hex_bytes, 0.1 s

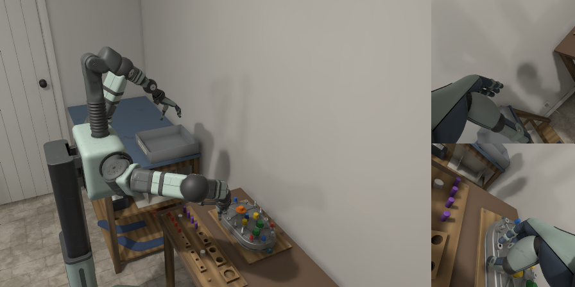R 50 995 1217, 0 100 0, 16 0 99, 17, tips 12 19 104, 13 60 105, 5 36 62, -8 34 56. L -211 761 1704, 0 100 0, -89 0 -46, 81, tips 13 10 103, 18 -89 104, 3 -89 105, -11 -90 102. Base. Camera 1108, 1 47 88, 100 -3 0

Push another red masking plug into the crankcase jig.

9297F28498007FB743CA7800800800800800800800800800800800800800800800800800800000800800800800800800800800800800800800800800800
